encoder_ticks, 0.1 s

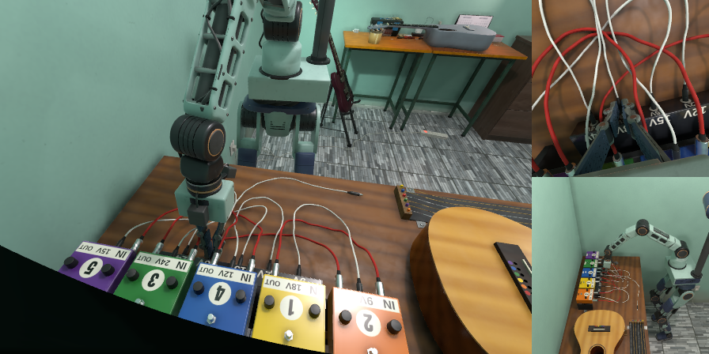R joints 7 54 -7 86 12 33 -15, 623 -115 36, 14 -2 -99, 9 100 0, 9. Torso joints 396. Base. Camera 908 25 545, -72 -6 -69, -9 100 1
2123,2662,1967,3024,2183,2420,1882,9,396,0,0,2048

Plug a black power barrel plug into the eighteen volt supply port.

2122,2677,1965,2993,2182,2435,1887,0,396,0,0,2048
